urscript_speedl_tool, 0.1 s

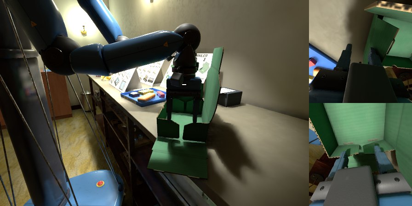R 85 190 432, 1 100 0, 98 -1 -19, 66. L 149 155 696, -2 100 -7, -23 -7 -97, 42. Base. Camera 272, 0 32 95, 100 0 0

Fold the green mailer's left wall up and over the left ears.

speedl(in_tool([0.000, 0.000, 0.000, 0.00, 0.00, 0.00]), a=5) # right
rq_move(75) # right
speedl(in_tool([0.000, 0.000, 0.000, 0.00, 0.00, 0.00]), a=5) # left
rq_move(87) # left
set_base([0.000, 0.000, 0.00])
